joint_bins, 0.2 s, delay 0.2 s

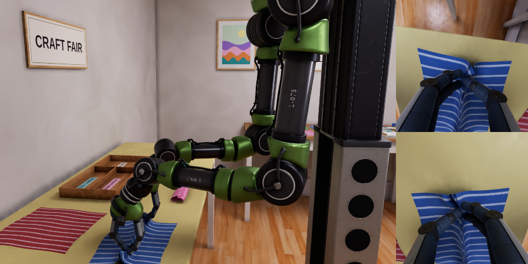R joints -18 -5 96 -15 -54 -156, 487 -112 840, 0 0 -100, -100 2 0, 0, tips 0 -7 146, 12 6 147, -12 9 147. L joints -20 -3 94 -15 -54 -156, 493 95 840, 0 0 -100, 100 -1 0, 0, tips 0 9 146, 12 -7 147, -12 -6 147. Torso joints 728. Base. Camera 247 924 1326, 6 -98 -18, -100 -6 1

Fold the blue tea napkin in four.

130 133 137 131 115 122 0 128 128 128 128 128 128 128 128 128 129 133 137 130 115 123 0 128 128 128 128 128 128 128 128 128 128 128 128 128
